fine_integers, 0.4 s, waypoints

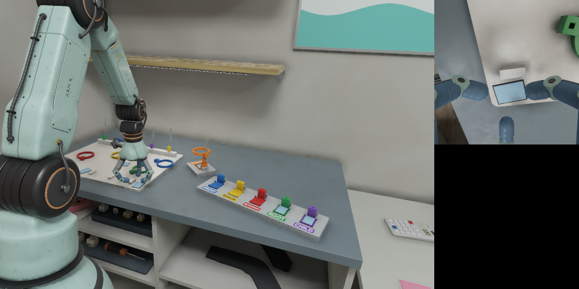R 343 42 29, -1 -1 -100, 78 -63 0, 45, tips 0 -30 132, 26 15 133, -27 15 133. Base. Camera -365 -470 487, 89 28 -35, 31 -95 4
34297,4182,2891,28316,13537,-157,4521,0,-3044,13218,2644,1535,13278,-2667,1541,13307,0,0,0

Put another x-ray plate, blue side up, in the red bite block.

34764,4004,1872,28260,13682,-176,4510,0,-3090,13239,2761,1592,13251,-2739,1582,13260,52,-3,4
